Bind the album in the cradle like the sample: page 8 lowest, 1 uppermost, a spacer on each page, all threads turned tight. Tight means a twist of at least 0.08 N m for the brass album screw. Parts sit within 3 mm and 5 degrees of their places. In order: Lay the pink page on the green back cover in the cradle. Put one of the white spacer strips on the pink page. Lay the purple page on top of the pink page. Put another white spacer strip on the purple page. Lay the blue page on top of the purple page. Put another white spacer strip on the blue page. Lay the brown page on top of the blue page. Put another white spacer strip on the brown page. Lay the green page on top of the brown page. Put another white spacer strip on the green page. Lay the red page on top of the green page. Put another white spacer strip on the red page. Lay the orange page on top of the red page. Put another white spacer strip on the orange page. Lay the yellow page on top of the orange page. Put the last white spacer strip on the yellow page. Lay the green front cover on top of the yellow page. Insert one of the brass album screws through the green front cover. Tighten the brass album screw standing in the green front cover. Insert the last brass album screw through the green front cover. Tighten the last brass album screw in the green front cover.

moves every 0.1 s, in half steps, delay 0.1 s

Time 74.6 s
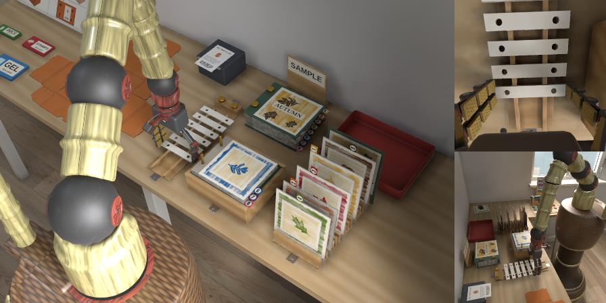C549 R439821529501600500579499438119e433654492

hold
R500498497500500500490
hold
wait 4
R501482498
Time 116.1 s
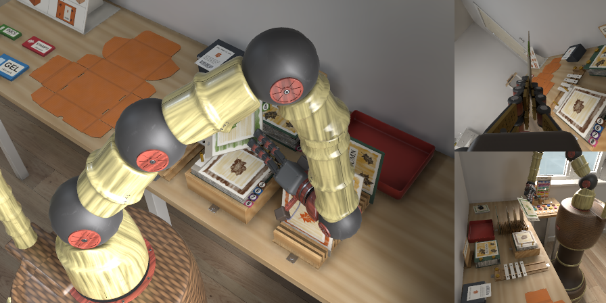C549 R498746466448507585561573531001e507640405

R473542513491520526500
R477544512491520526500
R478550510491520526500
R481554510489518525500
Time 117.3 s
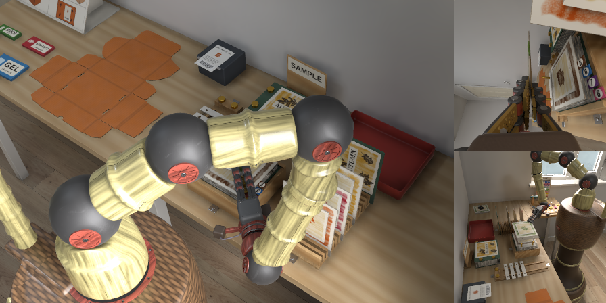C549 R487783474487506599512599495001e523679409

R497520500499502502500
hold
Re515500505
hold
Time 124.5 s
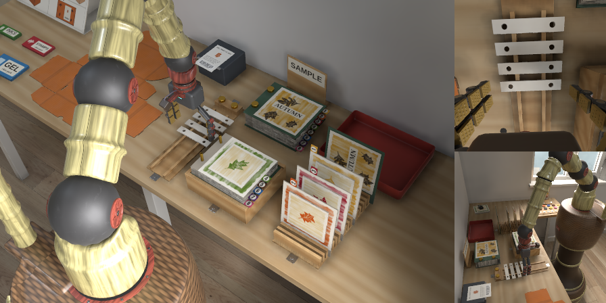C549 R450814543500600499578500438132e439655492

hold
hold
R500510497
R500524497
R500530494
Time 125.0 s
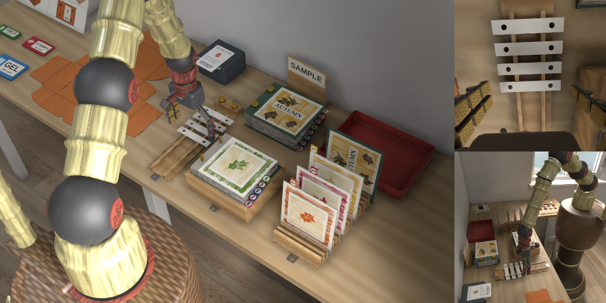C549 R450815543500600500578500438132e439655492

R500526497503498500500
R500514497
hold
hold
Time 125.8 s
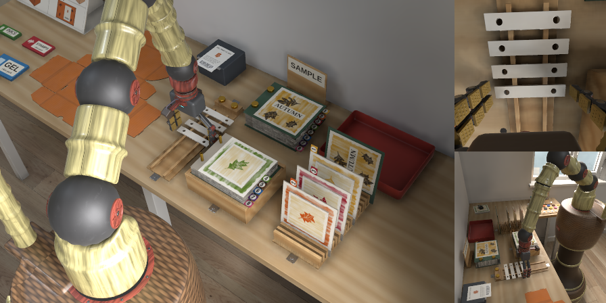C549 R450821543500600500579500438132e440660494

hold
hold
hold
hold
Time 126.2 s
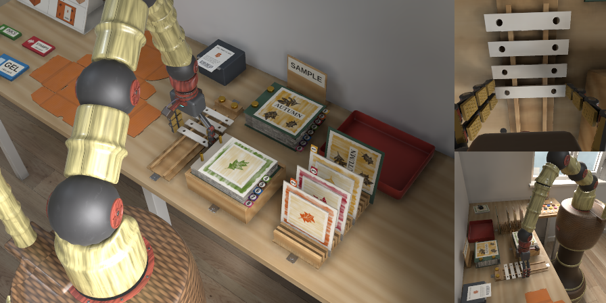C549 R450821543500600500579500438119e440660494

hold
hold
R500482497500500500490
R500466497500498500500
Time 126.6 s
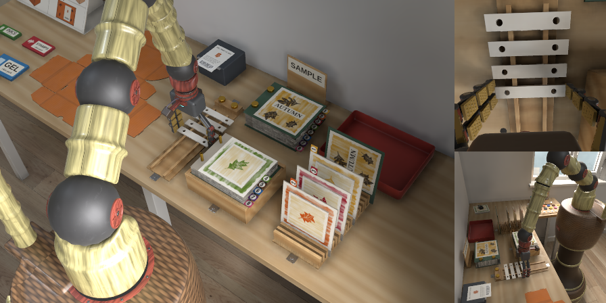C549 R450821543500600500579500438119e440660494

R501456496500486500500
R502456491500476500500
R505456491500470500500
R506456490500466500500
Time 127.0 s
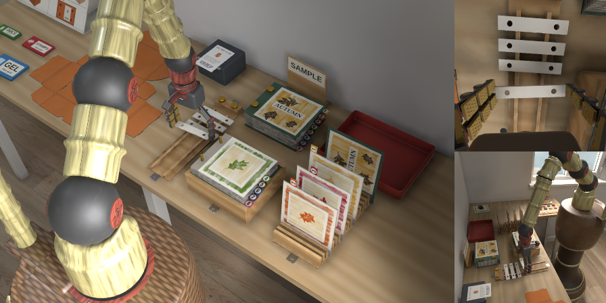C549 R450813542500600501586500449119e439653491

R505456488500466500500
R503458490498466499500
R503456490498466499500
R505456488500464500500
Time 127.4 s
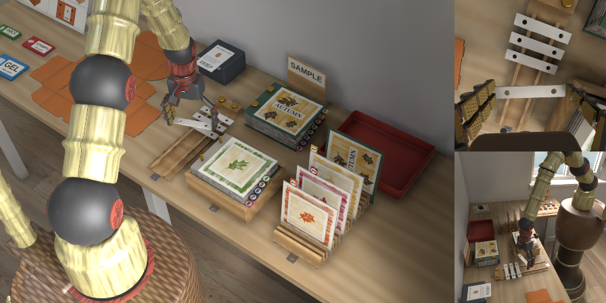C549 R451804540500600500596500473119e439646486

R507458485500464500500
R507462485500464500500
R506466481500464500500
R507468480498464499500
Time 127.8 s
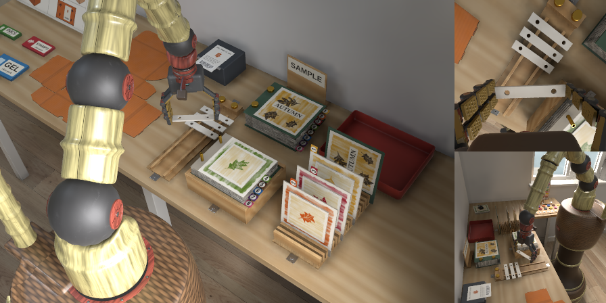C549 R452796538500600501600500501119e440640481

R508472478498466499500
R510476477500466500500
R511480472500466500500
R512484471500468500500
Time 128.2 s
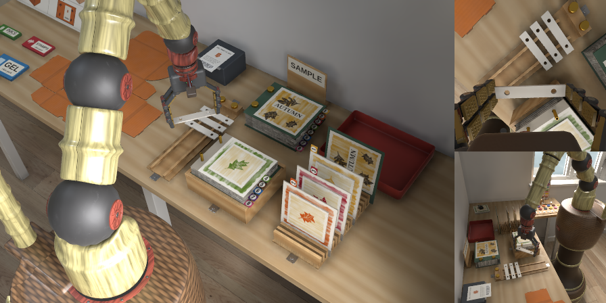C549 R454791533500600501596500528119e440635477

R513488469500468500500
R515490468498468499500
R514494462498468499500
R514496462500468500500
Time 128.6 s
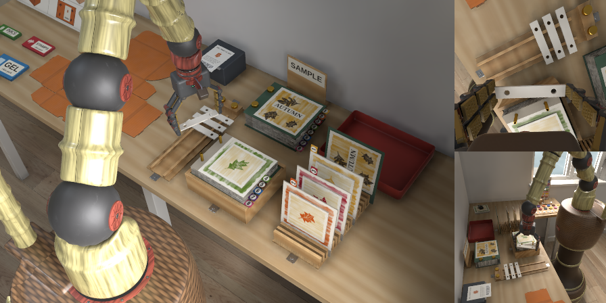C549 R457789527500600500586500551119e442631473

R515498461500466500500
R517498462498466499500
R517500462498470499500
R516506463500474500500
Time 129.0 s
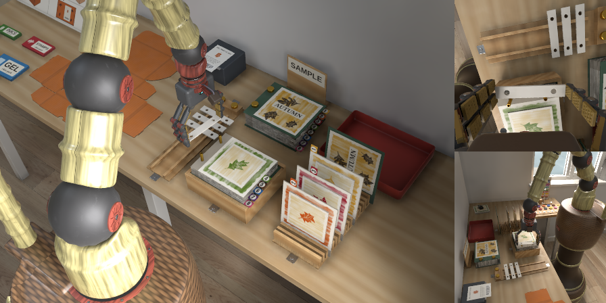C549 R460789519500600500570500571119e444629470

R510516469500484500500
R508520478500494500500
R505512488
hold
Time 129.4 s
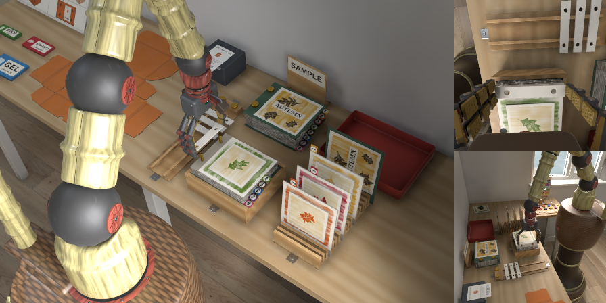C549 R463793513500600500563500578119e447630470

R498496496500500500500
hold
R501498496
R510500488500498500500
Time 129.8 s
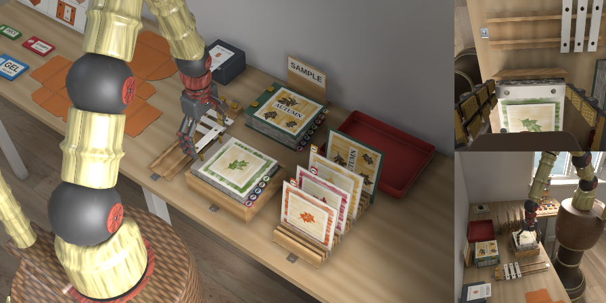C549 R463793513500600500563500578119e447630470

R517504483
R515506486500498500500
R505506494
R500508497
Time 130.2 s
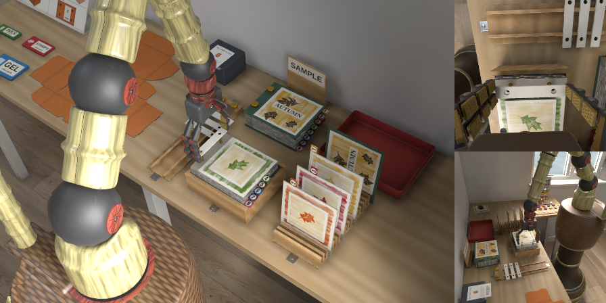C549 R465795511500600500561500579119e449631470

R498510499
hold
hold
R501496496
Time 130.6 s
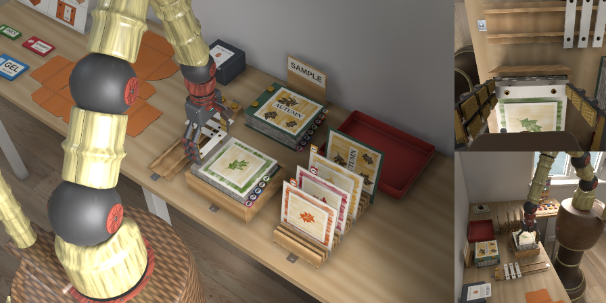C549 R465797511500600500562500579119e449632471

hold
hold
hold
R500516497
R500532497500500500510
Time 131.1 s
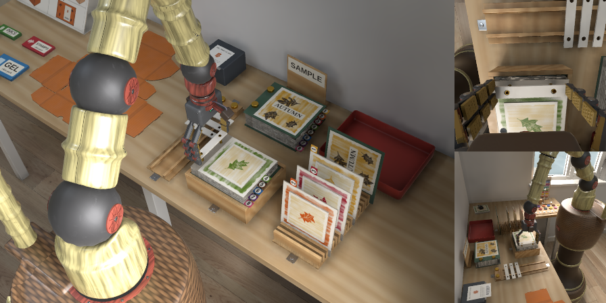C549 R465797511500600500561500579119e450632471

R500526497500500500509
hold
hold
hold
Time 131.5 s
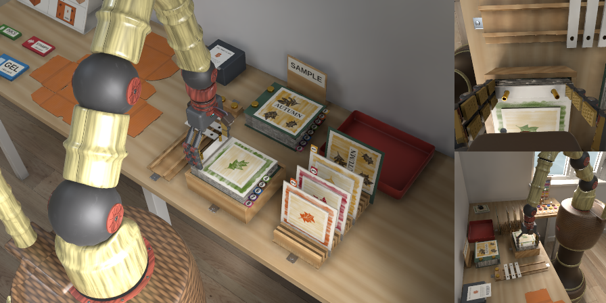C549 R465801511500600500562500579119e451636474

hold
hold
hold
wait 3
R501452498502500501500
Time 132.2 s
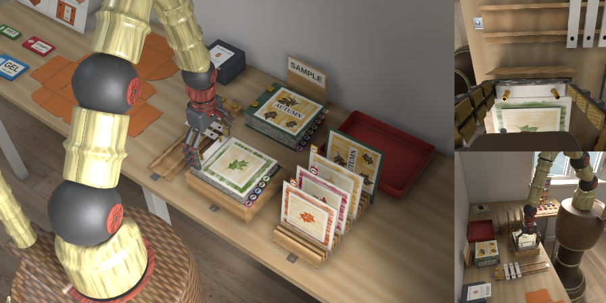C549 R465802511500600500561500579128e451636474

R507408495502500501460
R523396483503500505460
R540410466507500511460
R558418460508502515500
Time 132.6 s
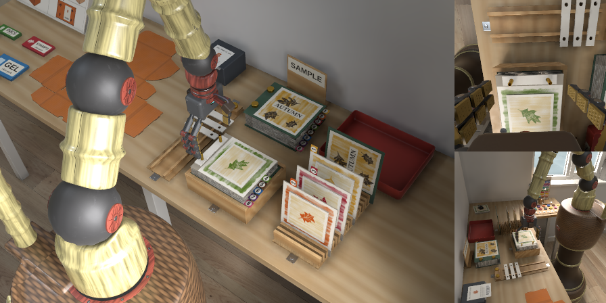C549 R467787509498600501561500579128e449625464

R566424457510502516500
R567428455510502516460
R566430451508502518460
R567436449508500518460
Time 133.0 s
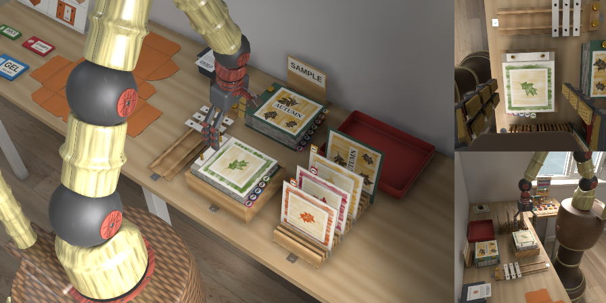C549 R480771501487599509562501578109e456616447

R571446451510500516460
R576460449508502515460
R579470444508502515460
R582482441510500516460
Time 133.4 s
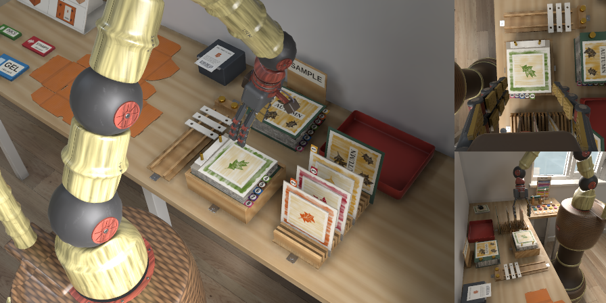C549 R495760490474595517562503578078e464613434

R583490440510500516460
R585496438510502516460
R585500438510502516462
R583502440508502515500
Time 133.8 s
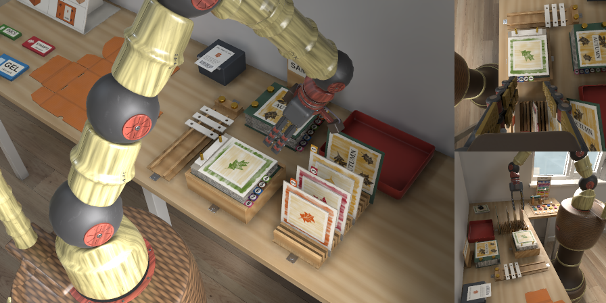C549 R514757478463589525563505578043e478618427

R585502441508502515500
R584500443508500515500
R581502443508500515500
R572510446508502515500
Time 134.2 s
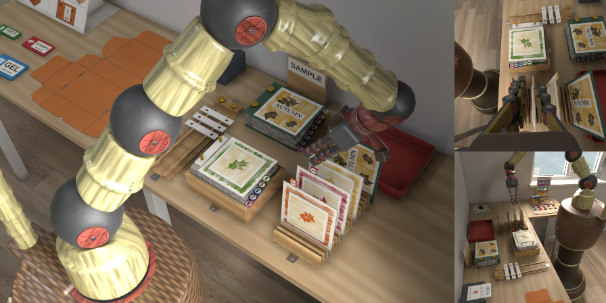C549 R533757465452582531562507578014e495628420

R566520451508502512500
R555532458508500509500
R547542464506500508500
R540550466505502510500
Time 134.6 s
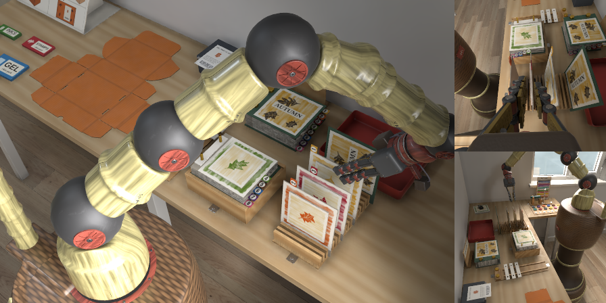C549 R549762454444574537562508578014e509642413

R533550471505502507500
R518532482
R504508495500500500500
hold
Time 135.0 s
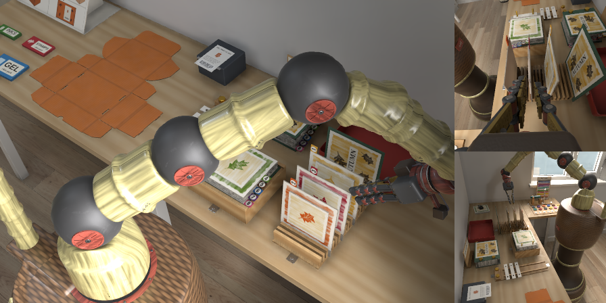C549 R556772448440570540562509578014e519655409

hold
hold
hold
R484514510
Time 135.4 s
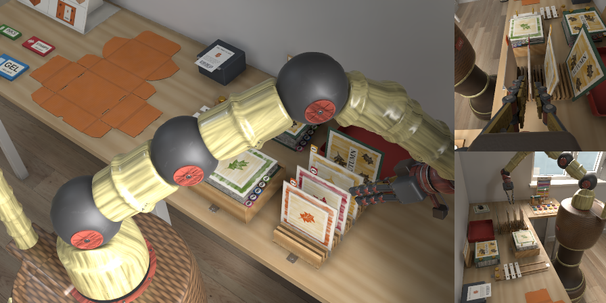C549 R556772448440570539562509578014e519655409

R467530520
R459536523
R463532521500500497500
R477518512
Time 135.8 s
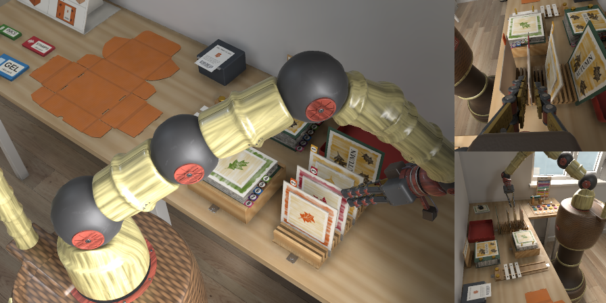C549 R551778451440570539562509578014e519656412

hold
hold
R498496499500500500486
hold
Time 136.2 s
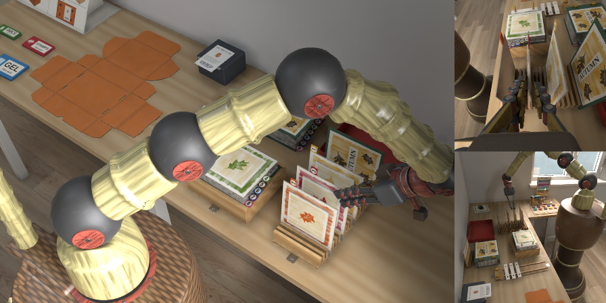C549 R549780453441571539562509578014e518656413

hold
hold
hold
hold
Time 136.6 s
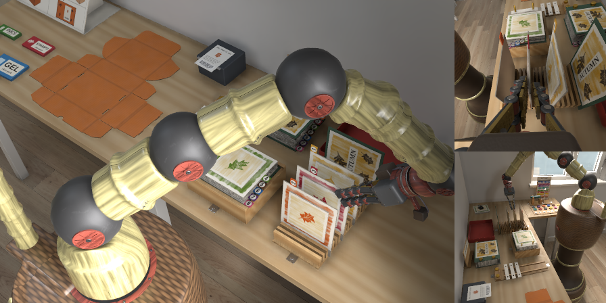C549 R549781453441571539562509578006e518656413

hold
hold
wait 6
R494496500
hold
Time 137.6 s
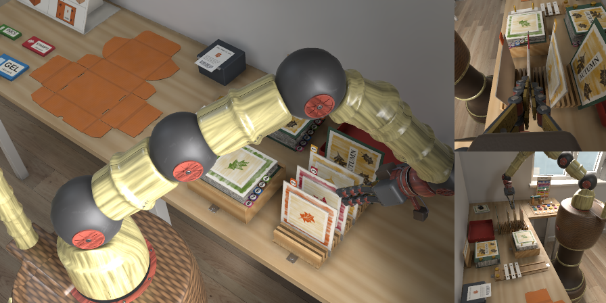C549 R549781453441571539562509578001e518656413

R494496500
hold
hold
R497476500
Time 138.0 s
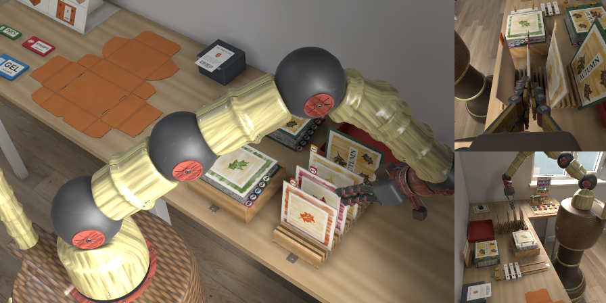C549 R548780453441571539562509578001e518656413

R497452503502500501500
R494426510506500508500
R488410516511502515500
R486400520514502520500
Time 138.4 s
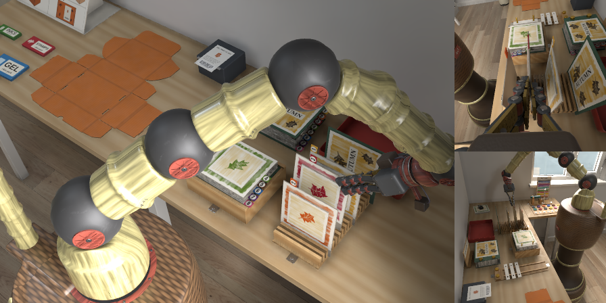C549 R548769455439567541562509578001e516651413

R485394521516502521500
R485392521516502521500
R485392521517502520500
R483402520516504519500
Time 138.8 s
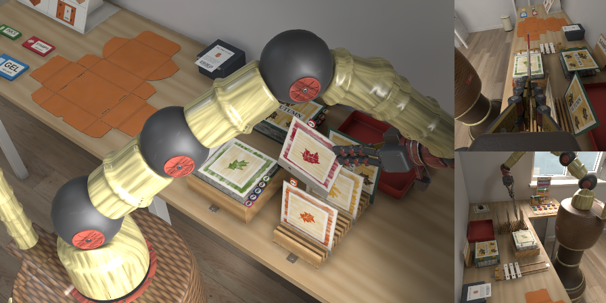C549 R545747459431553549562509578001e512646411

R480418517513504522500
R470442511508510525500
R459468507501514527500
R449490501497518529500
